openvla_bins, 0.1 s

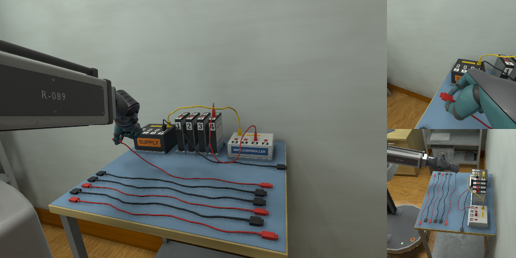R -268 39 826, -50 74 45, 33 -32 89, 0, tips 13 37 122, 16 63 122, 7 33 70, -8 29 64, -17 31 57. Base. Camera 386, -9 -95 -31

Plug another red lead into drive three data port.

136 112 124 124 132 117 0 128 130 127 129 126 128 128 128 128 128 128 128 128 128 128 128 128 128
